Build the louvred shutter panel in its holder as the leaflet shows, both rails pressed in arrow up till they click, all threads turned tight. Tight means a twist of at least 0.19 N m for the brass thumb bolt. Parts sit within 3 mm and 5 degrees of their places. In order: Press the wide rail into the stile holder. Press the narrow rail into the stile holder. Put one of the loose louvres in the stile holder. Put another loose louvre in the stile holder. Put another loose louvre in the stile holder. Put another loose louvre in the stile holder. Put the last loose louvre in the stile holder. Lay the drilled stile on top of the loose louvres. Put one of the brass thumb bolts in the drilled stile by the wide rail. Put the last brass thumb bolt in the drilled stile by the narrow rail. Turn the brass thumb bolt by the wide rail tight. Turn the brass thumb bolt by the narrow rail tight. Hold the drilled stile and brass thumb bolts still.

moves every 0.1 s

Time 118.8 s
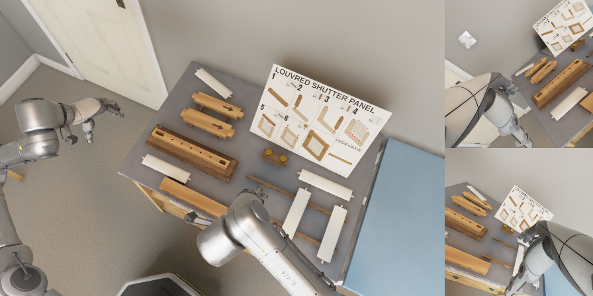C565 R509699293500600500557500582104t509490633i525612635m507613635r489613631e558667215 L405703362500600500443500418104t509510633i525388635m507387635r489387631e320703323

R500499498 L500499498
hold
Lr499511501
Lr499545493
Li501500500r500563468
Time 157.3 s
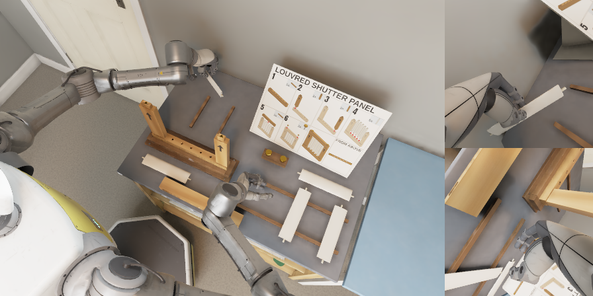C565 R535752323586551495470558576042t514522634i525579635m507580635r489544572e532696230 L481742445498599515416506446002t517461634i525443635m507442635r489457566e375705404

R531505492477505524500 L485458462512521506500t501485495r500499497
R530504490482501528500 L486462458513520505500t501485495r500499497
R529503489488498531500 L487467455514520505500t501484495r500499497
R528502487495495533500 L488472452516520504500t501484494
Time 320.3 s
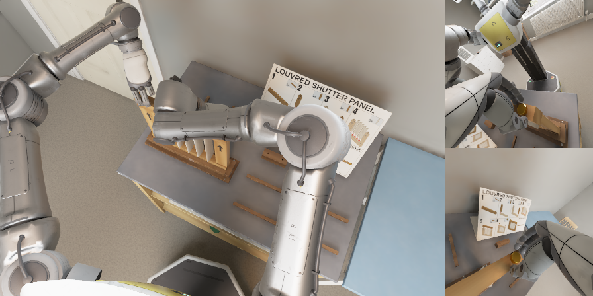C565 R496695354500600500599500512033t515526634i526575635m507575636r489544570e537611303 L434695386500600500471500596034t515474634i525424636m507423635r489456571e380641342

R500496498500496500500
R501493498501490500500
R501491497501482500500
R501492497500474501500
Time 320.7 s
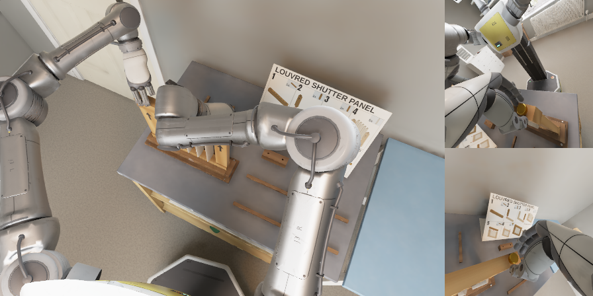C565 R495692354500600500595500532033t515526634i526575635m507575636r489543571e540609301 L434695386500600500471500596033t515474634i525424636m507425635r489456571e380641342

R501495498500467501500
R501501499500468500500e525501492
R501506499500474500500
R501507499500484500500
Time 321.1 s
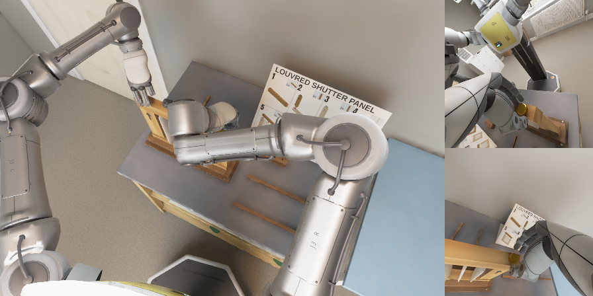C565 R496693354501600500573500569033t515526634i526575635m507575636r489543571e550609298 L434695386500600500471500596033t515474634i525424636m507425635r489456571e380641342

R501506499
R501503499501499501500
hold
hold
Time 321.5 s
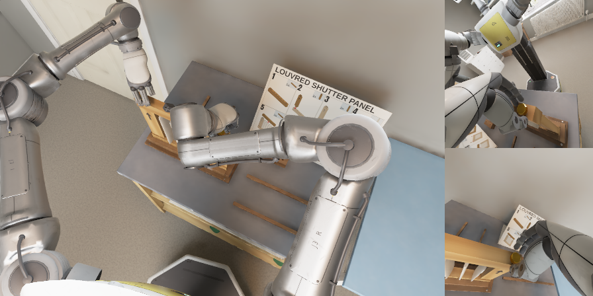C565 R496694354500600500571500571033t515526634i526575635m507575636r489543571e552610298 L434695386500600500471500596033t515474634i525424636m507425635r489456571e380641342

R501500499t500502500i500498500m500497500 Li500503500m500501501
Rt501505500i500495500m500494500 Lt501496501i500506500m500505501
R500500498500501500500i500495500 Lt501493500i500509500m500508500
R500500498t501504500i500495500m500494500 Lt502490501i500506500m500506500
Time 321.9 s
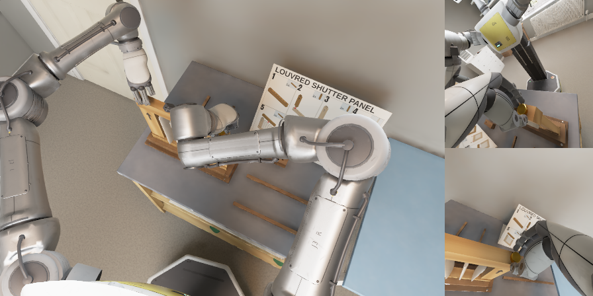C565 R496694354500600500571500570025t515530634i526571635m507570636r489543571e552610298 L434695386500600500471500596025t515470634i525430636m507430636r489456571e380641342

Rt501504500i500495500m500494500 Lt501495500i500506500m500506500
R501500499i500495500m500499499 Lt500496499i500504499m500503499
Rt501504500i500494500 Lt501486494i499510496m499508496r500500497
R501500498500501500500t501512497i499494498m500492497r500500499 Lt502482493i498510496m499508496
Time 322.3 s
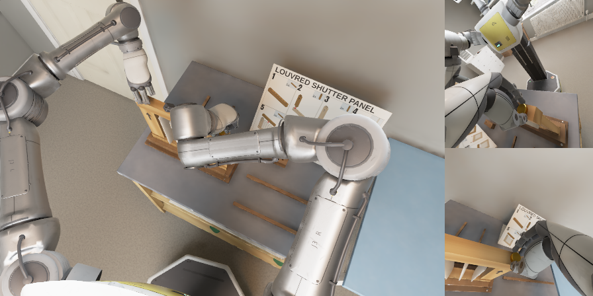C565 R496695354500600500572500570019t516532635i526567636m507569635r489543571e552610298 L434695386500600500471500596018t516468634i526433635m507434635r489456569e380641342

R500500498500503500500t502522492i498489496m500486495r500500497 Lt501482494r500500497
R500500498500505500500t503528488i497486494m499484493 Lt502477493i498513496m500509497r500500497
R500499498500512500500t502526490i497487495m499486494r500500497 Lt503471489i497517494m500512495r500500497
R500499498500521500500t503528488i497486494m499485493r500500497 Lt503468487i497519494m499513494r500500497
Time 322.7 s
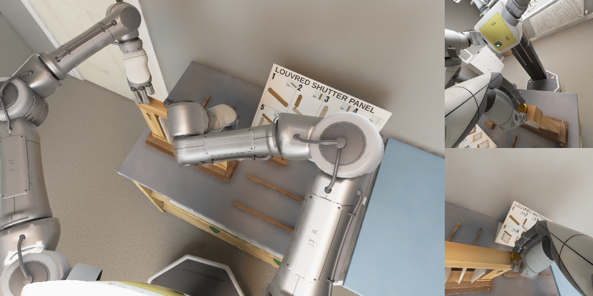C565 R496695354500600500581500559016t516534634i526566635m506566635r489544567e549610299 L434695386500600500471500596017t516467634i526433635m507435635r489456566e380641342

R500499498500531500500t503532487i497484494m500484493r500500497 L500499498500500500500t504466486i496519493m499514494r500499497
R500499499500537500500t504533485m499483492r500500497e470503511 Lt503468487i496518493m499513494r500499497
R501499499500530500500t503533486r500501497 Lt503472489i496517494m500510496r500499497
R501499499500519500500t503533485m499481491r500501497 Lt502475491i497515495m500509496
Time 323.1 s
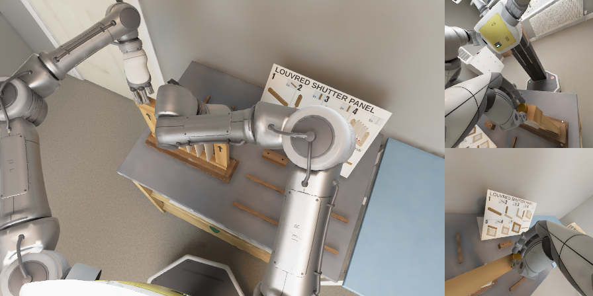C565 R495695354499600500598500518014t516536633i527563634m505568636r489544563e539610302 L434695385500600500472500596016t516466634i526432636m506435635r489455562e380641342

R502499498500510500500t503532486i496488495m500480491r500501497 Lt502478492i497514495m500508496r500499498
R502500498500505499500t503531486m500479490r500501498 Lt501480493m500507497
Rt503531486 Lt501482494i498513496m500506497r500499499
Rt503531486i497488495r500502499 Lt501483494i497514495
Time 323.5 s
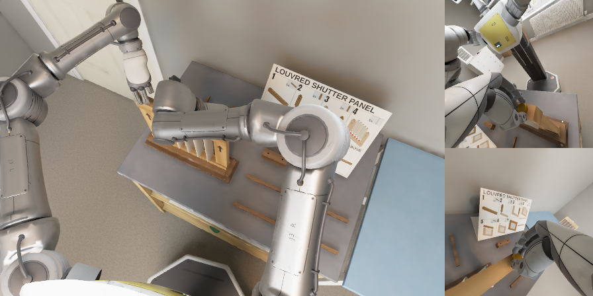C565 R495695354500600500599500512014t516536633i526563634m506568636r489545561e537611303 L434695385500600500472500596016t516466634i526432636m506435635r489454560e380641342

Rt503531486 Lt501482494
Rt503531487 Lt501481494i497515495m500508497
Rt502524491i498491497m500483493 Lt501484495i498512496m500506498
Rt500508498i499497499m500494498 Lt500495498i499504499m500502499
Rt500499500i500501500m499500500 Lt500501500i500499500m500499500
Rm500501500
R502499497i499501500 Lt500501500i500499500m500499500
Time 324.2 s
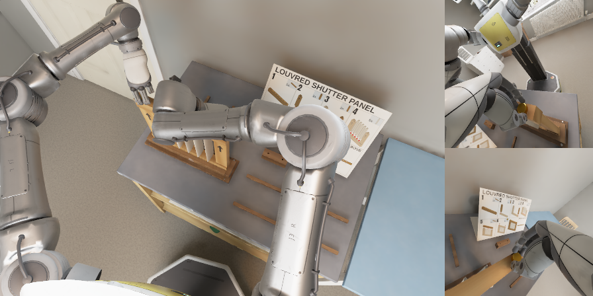C565 R495695354500600500599500511018t516533634i526565635m505570636r489547560e537611303 L434695386500600500472500596020t516467634i527430636m506433635r489454560e380641342

Rt500500499i499500500m500501500 L501499499t500501500i500499500
Rt500499500i500502500m500503500 Lt500503500i500497500m500497500
Rt499494500i500508500m500506500r500498503 Lt499506500i499494499m500492500r500501503
Rt499493500i500510499m501505499r500499505 Li499494499m500491500r500502506
